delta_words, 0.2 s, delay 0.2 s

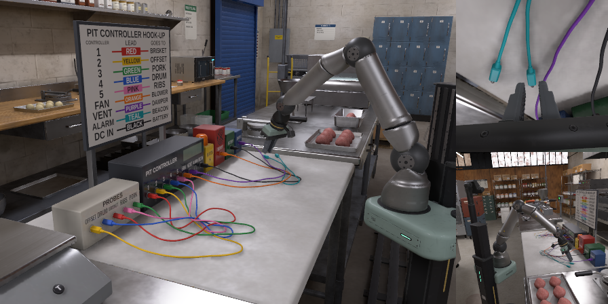R 172 438 1668, -26 91 33, -79 0 -62, 18. Camera 478, 0 26 97, 100 -1 0

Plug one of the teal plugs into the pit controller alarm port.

R left 1 down 20 cw 1
